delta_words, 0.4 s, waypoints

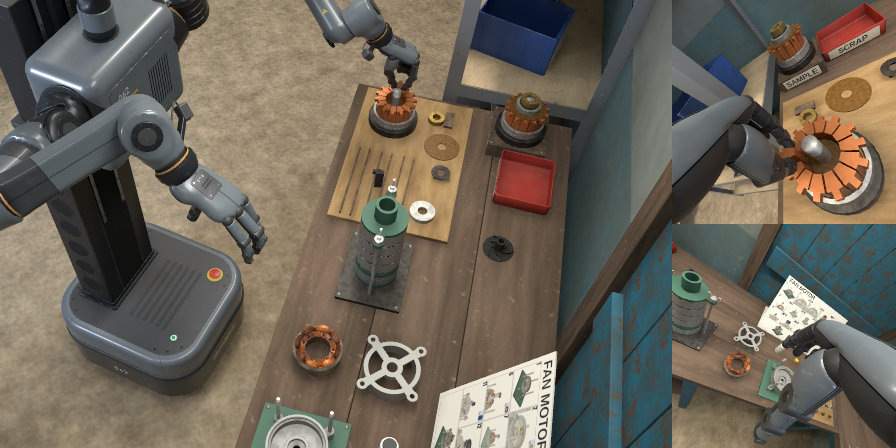R -126 958 700, 0 100 0, 91 0 -41, 96, tips 17 -13 122, 29 106 123, 6 107 125, -18 107 121. L 226 1239 1365, 2 100 -1, -99 2 -10, 2, tips 16 -33 123, 25 -58 125, 6 -45 63, -14 -43 56. Base. Camera 2143, 4 80 60, 100 -5 0

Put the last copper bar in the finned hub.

R right 0 L down 1 open 5t500504500i500498500m500500500r500500500
